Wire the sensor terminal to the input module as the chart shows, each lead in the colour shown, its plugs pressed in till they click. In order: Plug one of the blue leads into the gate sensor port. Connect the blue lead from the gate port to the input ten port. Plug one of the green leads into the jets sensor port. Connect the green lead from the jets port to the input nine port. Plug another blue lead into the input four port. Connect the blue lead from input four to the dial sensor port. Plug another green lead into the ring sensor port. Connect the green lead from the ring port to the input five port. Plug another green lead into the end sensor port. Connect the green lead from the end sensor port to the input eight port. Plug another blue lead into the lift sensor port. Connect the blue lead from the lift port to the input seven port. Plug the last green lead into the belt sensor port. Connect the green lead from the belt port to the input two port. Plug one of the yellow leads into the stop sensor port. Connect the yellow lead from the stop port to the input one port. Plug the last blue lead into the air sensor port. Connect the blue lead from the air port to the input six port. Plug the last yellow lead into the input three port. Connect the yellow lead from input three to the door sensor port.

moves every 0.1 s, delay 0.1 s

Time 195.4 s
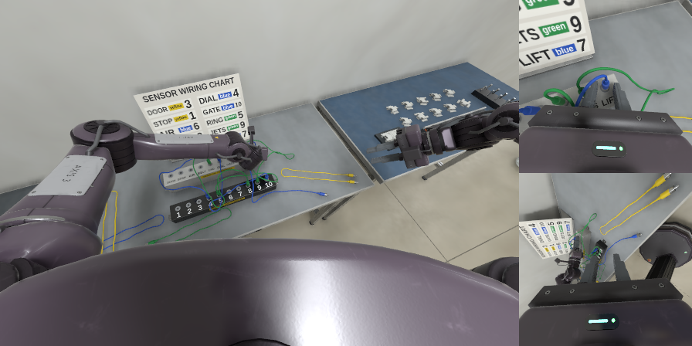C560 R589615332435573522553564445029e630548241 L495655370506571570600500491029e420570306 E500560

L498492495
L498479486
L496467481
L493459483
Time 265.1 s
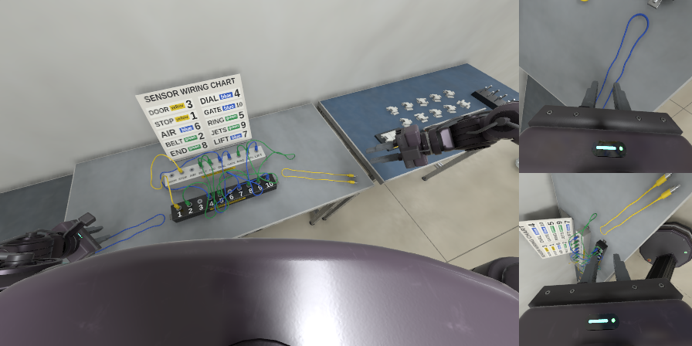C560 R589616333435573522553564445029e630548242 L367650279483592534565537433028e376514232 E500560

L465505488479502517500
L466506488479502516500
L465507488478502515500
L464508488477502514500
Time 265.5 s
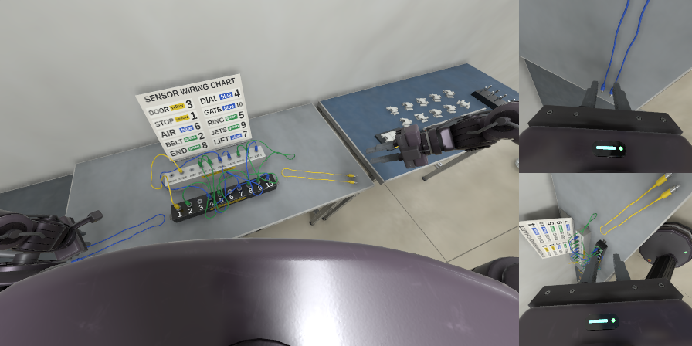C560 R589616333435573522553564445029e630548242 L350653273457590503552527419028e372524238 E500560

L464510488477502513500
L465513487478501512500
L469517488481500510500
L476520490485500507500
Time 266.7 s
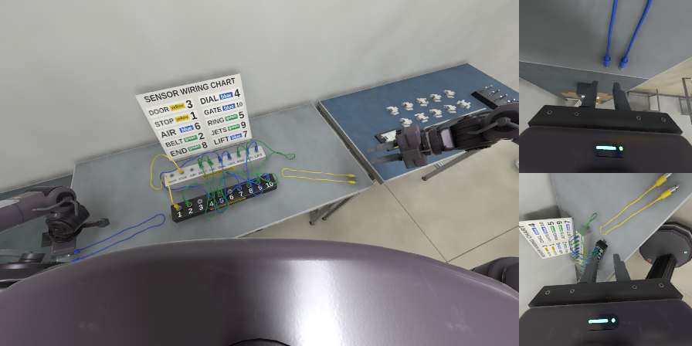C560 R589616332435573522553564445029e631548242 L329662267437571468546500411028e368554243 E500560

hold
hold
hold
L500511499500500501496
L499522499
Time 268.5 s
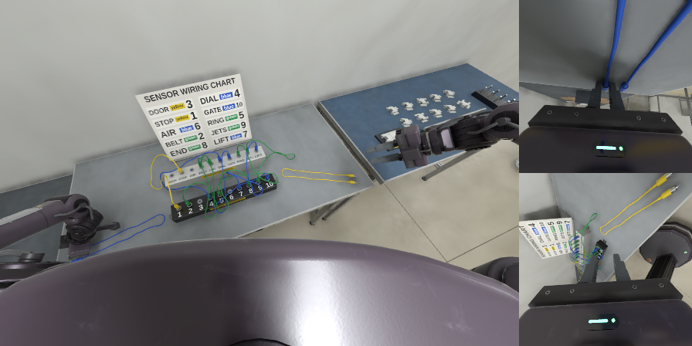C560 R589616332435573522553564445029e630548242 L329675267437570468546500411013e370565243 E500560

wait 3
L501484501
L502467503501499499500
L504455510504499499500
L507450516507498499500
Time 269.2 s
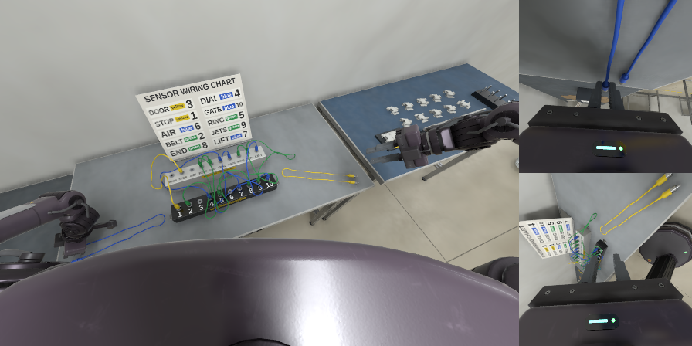C560 R589616332435573522554564445029e631548242 L330665268437571468546501411013e369555243 E500560

L510450523512497498500
L514453528516496497500
L517456532520494496500e505457489
L519460535523493494500e507462485
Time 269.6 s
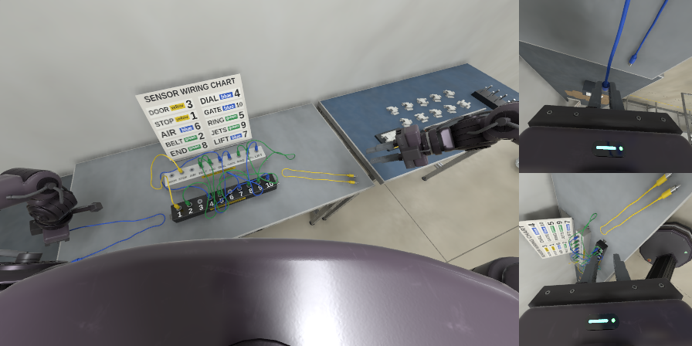C560 R589616332435573522553564445029e631548242 L334646278440577478549514414013e368539241 E500560

L521465535524493492500
L522470535524493491500
L523474535524492490500
L524477534523492489500
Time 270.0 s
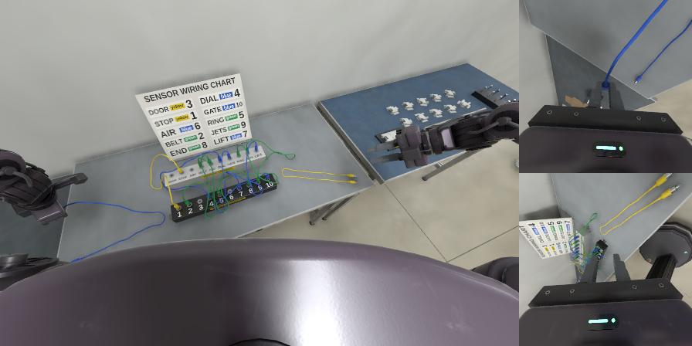C560 R589616332435573522553564445029e630548242 L344629295452588505563538432013e373521232 E500560

L525480534522492487500
L526483533522491486500
L528484532521491485500
L530486531520492484500
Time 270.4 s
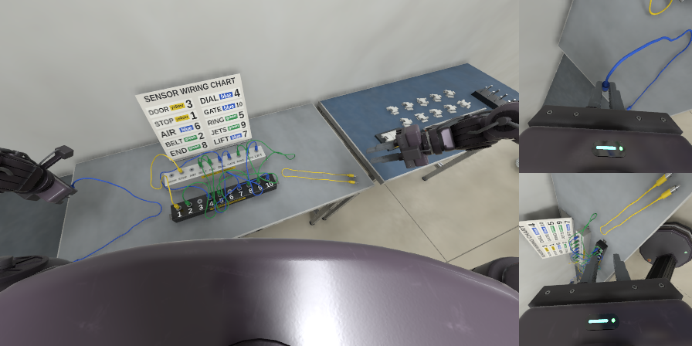C560 R589616333435573522553564445029e630548242 L354622309465590526577543453013e374519227 E500560

L531489530519492483500
L533491530518492482500
L536493531518493482500
L540496531517493481500
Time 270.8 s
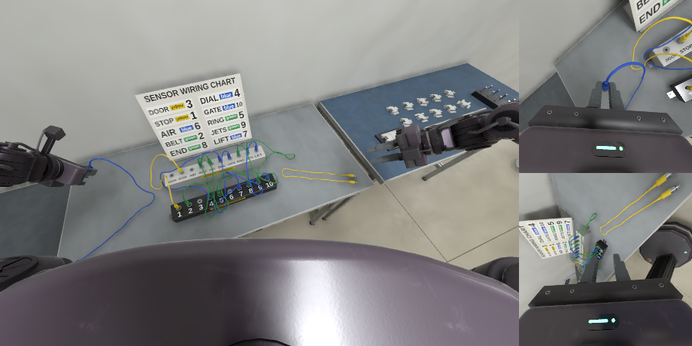C560 R589616333435573522553564445029e630548242 L370616325486585551593529477013e374522222 E500560

L544500530515494481500
L547503528513495483500
L550508525509496486500
L550512521506498491500
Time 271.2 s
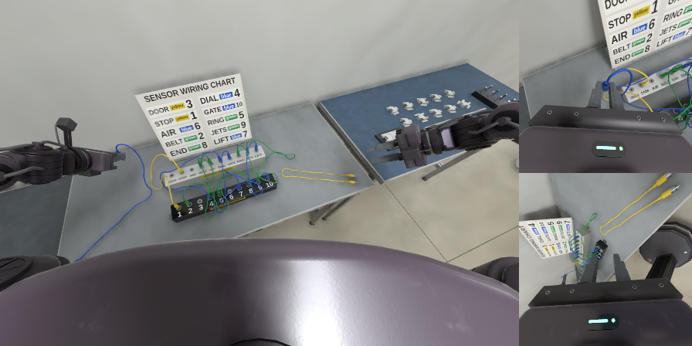C560 R589616333435573522553564445029e630548242 L388617336501575566599509489013e372528225 E500560

L550518517503499496500
L549523513501500498500
L546529509
L541534505
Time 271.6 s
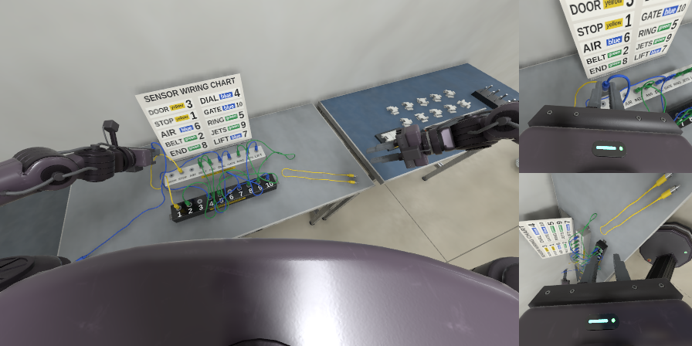C560 R589616332435573522553564445029e630548242 L412626345506571570600500491013e368547241 E500560

L533537502
L525539499
L515534498
L506527497
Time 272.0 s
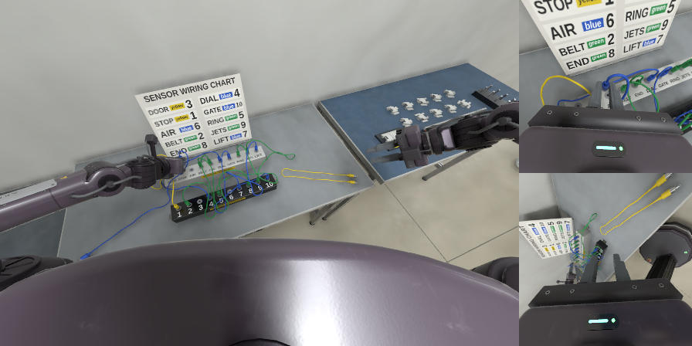C560 R589616332435573522553564445029e630548242 L426643346506571570600500491013e370561249 E500560

L501514498
L500504498
hold
hold
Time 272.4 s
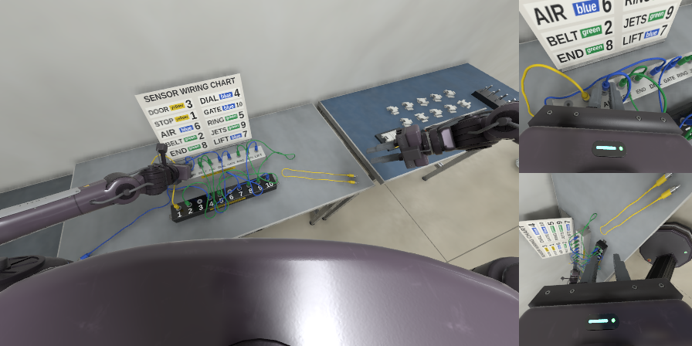C560 R589616332435573522553564445029e630548242 L427649346506571570600500491013e370564250 E500560

hold
hold
L499498500
hold
hold
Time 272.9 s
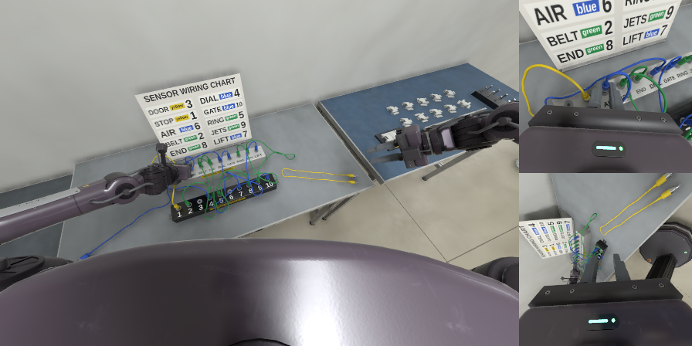C560 R589616332435573522553564445029e630548242 L427648346506571570600500491013e370564250 E500560

L499499499
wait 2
L500505498
L500509498
L500509498e502504505
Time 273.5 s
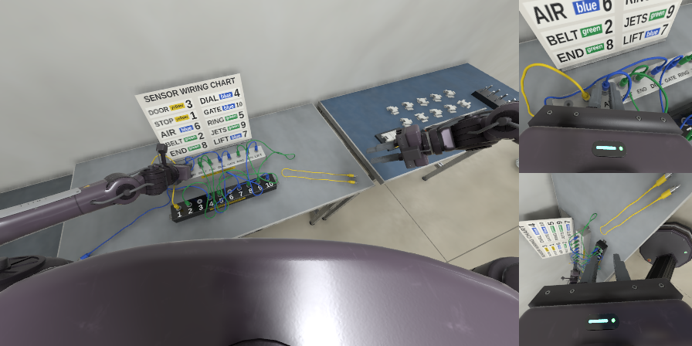C560 R589616332435573522553564445029e630548242 L427650346506571570600500491013e370564250 E500560

L500507498
L500506499
L500507498
L499509497
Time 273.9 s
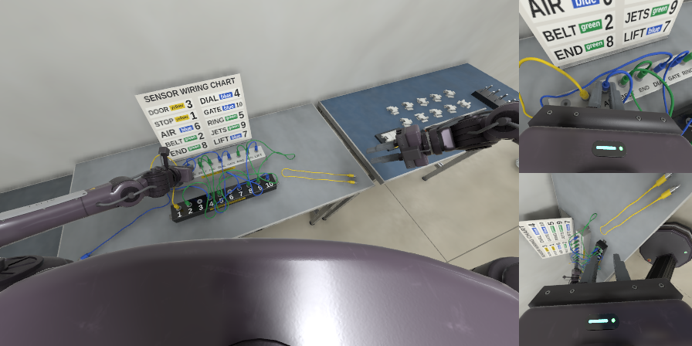C560 R589616332435573522553564445029e630548242 L427653346506570571600500491013e371565251 E500560

L499511497
L499512496
L499514495
L499512495
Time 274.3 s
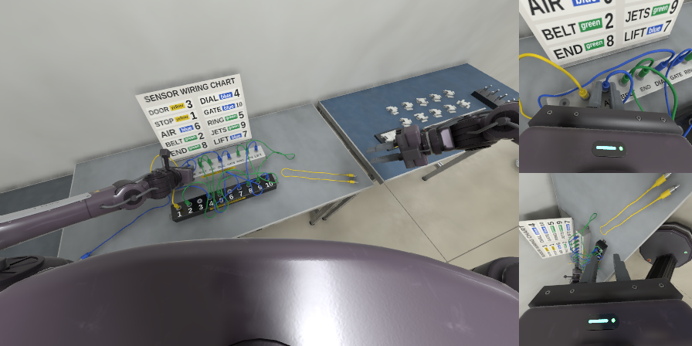C560 R589616333435573522553564445029e630548243 L427654347506569572600500491013e371567252 E500560

hold
L499506496
L499502498
L499501498
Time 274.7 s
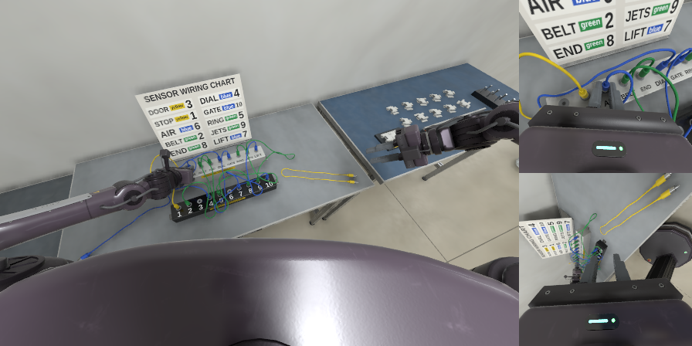C560 R589616333435573522553564445029e630548242 L427654346506570571600500491013e371567252 E500560

hold
hold
L499501497500500501500
hold
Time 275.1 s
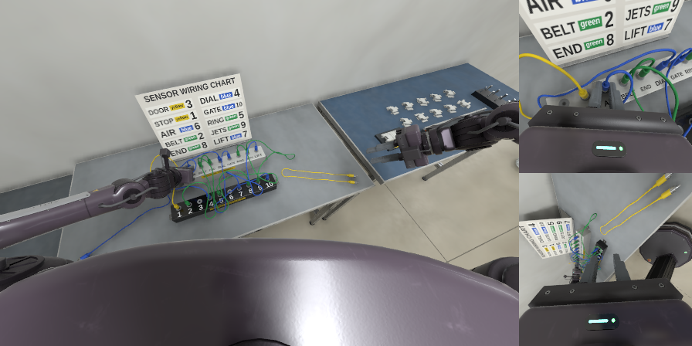C560 R589616332435573522553564445029e630548242 L427654346506570571600500491013e371566252 E500560

hold
L499501498499500500516
hold
hold
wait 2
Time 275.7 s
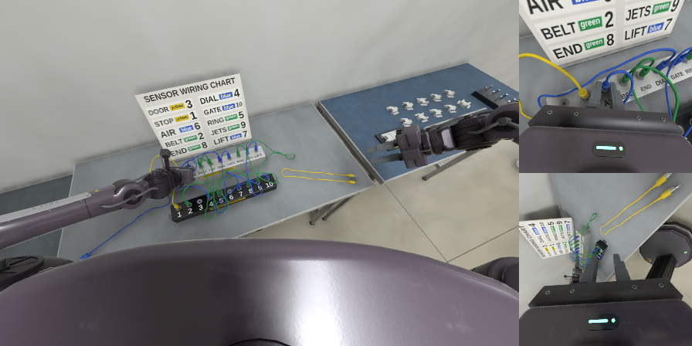C560 R589616332435573522553564445029e630548242 L427655346506570571600500491028e371567252 E500560

hold
L500497497
L499486489
L498474482
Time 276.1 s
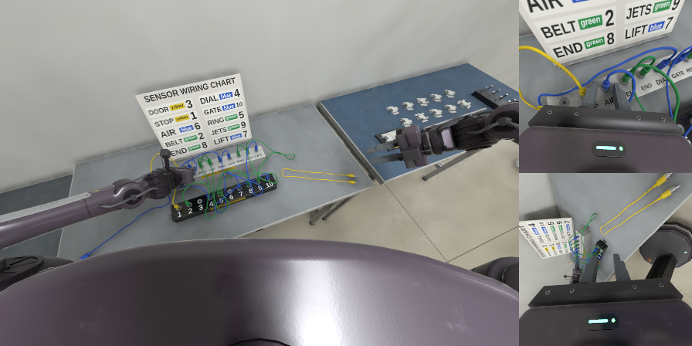C560 R589616332435573522553564445029e630548242 L427654345506571570600500491029e370564250 E500560

L499469486
L500468493
L499463497499500500500
L499458497498500500500
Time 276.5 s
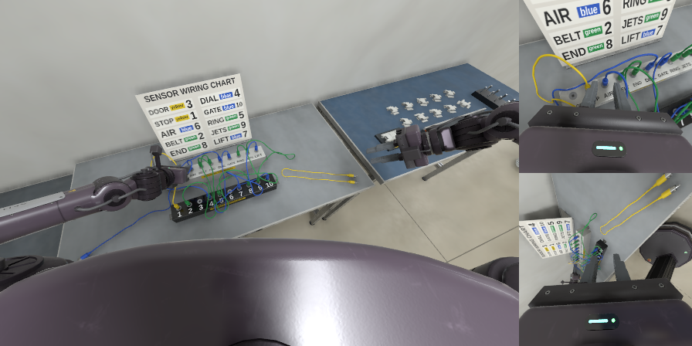C560 R589616332435573522553564445029e630548242 L427642340506570571600500491029e369556246 E500560

L500454496496500500500
L501455495494500500500
L500461493489500501500
L498470492484500501500
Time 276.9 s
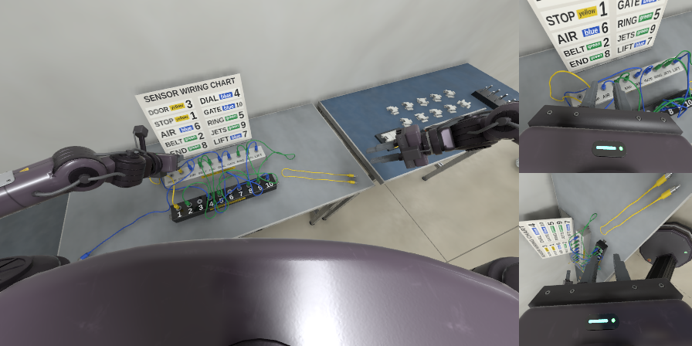C560 R589616332435573522553564445029e630548242 L427622339506574567600500491029e368548242 E500560

L497492494485499501500
L498517495488500501500
L499519497493500501500
L499508498
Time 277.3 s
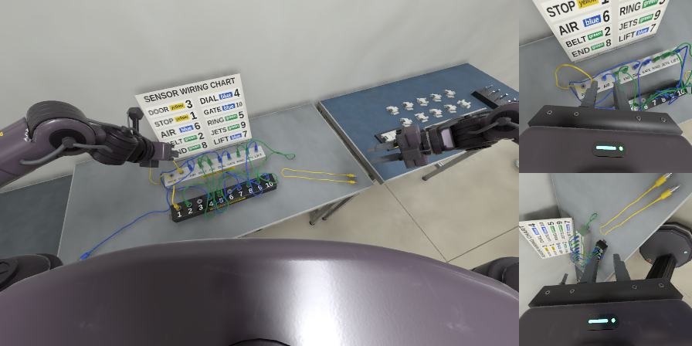C560 R589616332435573522553564445029e630548242 L426619336505586550600500491029e369554250 E500560

hold
hold
hold
hold
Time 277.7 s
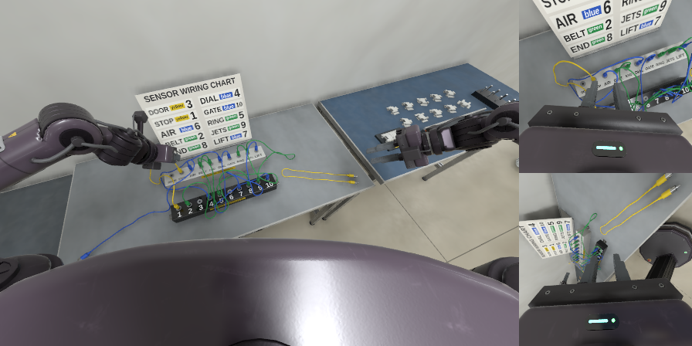C560 R589616332435573522553564445029e630548242 L426621336504587548600501491029e369555252 E500560

hold
hold
hold
hold
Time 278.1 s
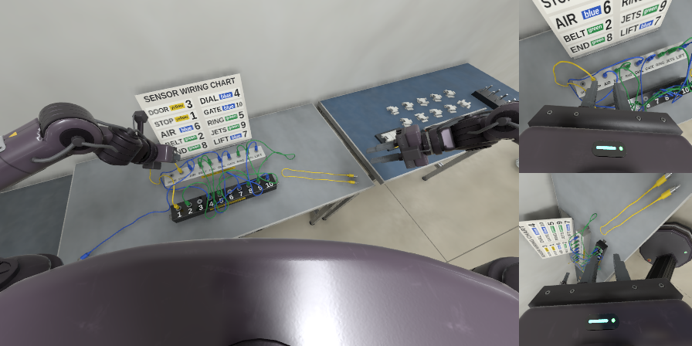C560 R589616332435573522553564445029e630548242 L426621336504587548600500491029e369555252 E500560

B499500503
B495499514
L499500499 B490498530
B484497546
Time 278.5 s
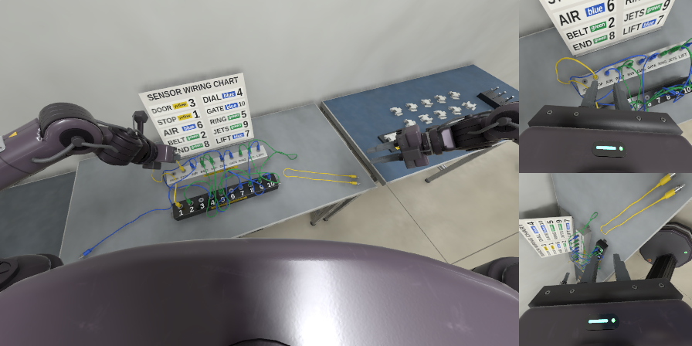C560 R589616332435573522553564445029e630548240 L426621336504588548600501491029e369555251 E500560

B480496557
B478495563
B477494564
B479495560
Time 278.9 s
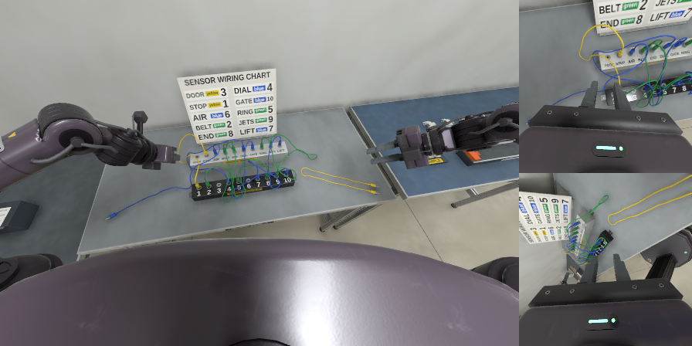C560 R589615332435573522554564445029e631548239 L426621336504587548600500491029e370555256 E500560

B483496551
B488497537
B493498520
hold
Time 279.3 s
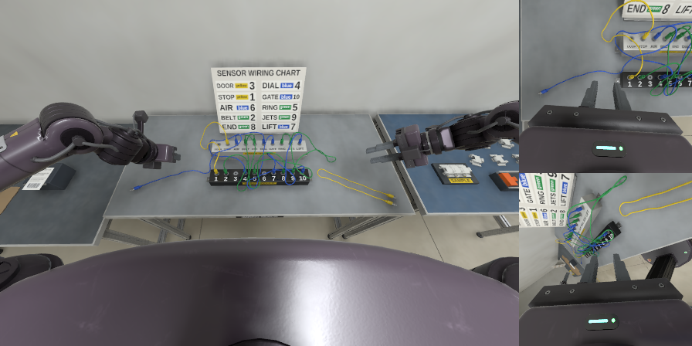C560 R589616333435573522553564445029e630548242 L426621337504587548600500491029e370555254 E500560

hold
hold
hold
hold
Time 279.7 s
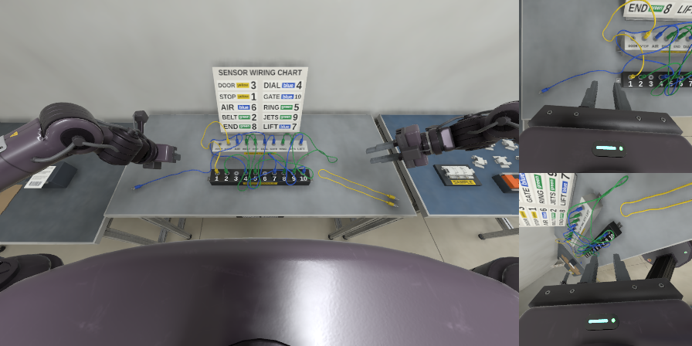C560 R589616332435573522553564445029e630548242 L426621336504588548600500491029e369555252 E500560

L485496497499503504500
L470493498497507508500
L461496498494511513500
L458501498492514517500
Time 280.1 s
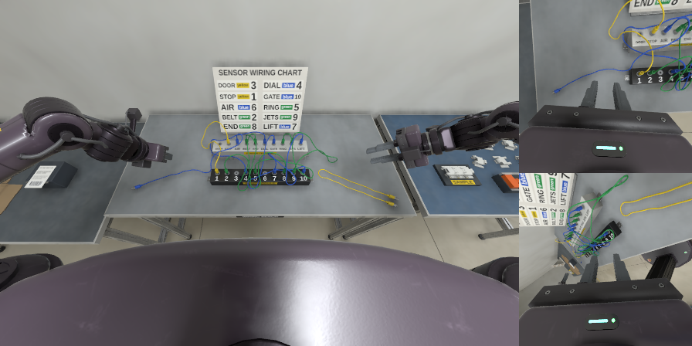C560 R589616332435573522553564445029e630548242 L418619336500589545598509484029e368553250 E500560

L458503498491515517500
L460504498490516517500
L462506497489516517500
L465506497489516516500e502503512
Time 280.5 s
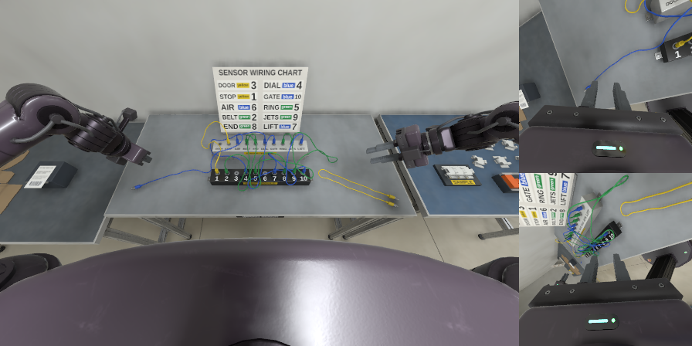C560 R589616332435573522553564445029e630548242 L400621336485593534586529458029e369553251 E500560

L470506497490514513500e502498511
L475505498491511511500e502493513
L477505498491511510500e502489514
Re500501501 L475506498489513511500e503487515
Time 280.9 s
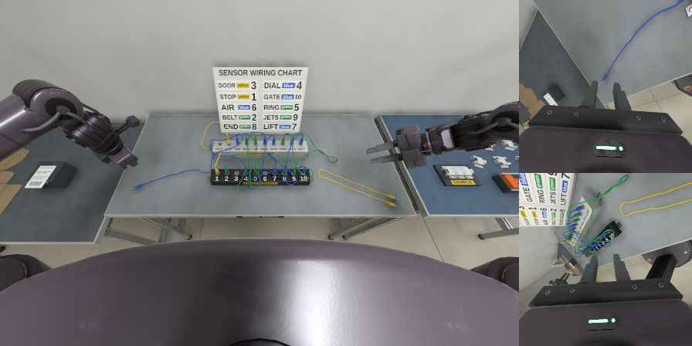C560 R589616332435573522553564445029e630548242 L386624335472593523567536435029e370551256 E500560

L471508497487514512500e504489518
Re500501503 L470509497485515512500e506489519
L469510496484515512500e508491520
L469511497484515511500e508494520
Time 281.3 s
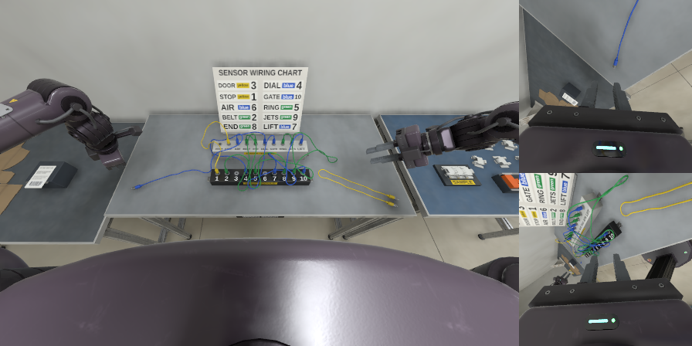C560 R589616332435573522553564445029e630548242 L374628334461591512546531417029e371547261 E500560

L471513496483515510500e509496522
L472516496482515510500e511499525
L472520496482514509500e513500528
L474530495486511506500
